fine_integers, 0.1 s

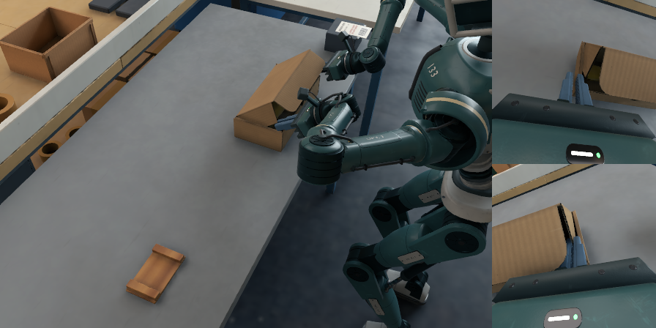R 492 -124 101, 89 0 -45, -2 -100 -5, 2. L 453 184 123, 82 1 -57, 2 -100 0, 8. Base. Camera 41 1148 1046, 33 -61 -72, -88 -47 -1
49175,-12384,10136,-26514,652,-16302,184,45303,18371,12313,-27826,-248,-14471,785,0,0,0

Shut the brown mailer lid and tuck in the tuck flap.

49268,-12435,9979,-26660,660,-16289,0,46041,19746,15161,-29057,-135,-11692,892,8,-7,0
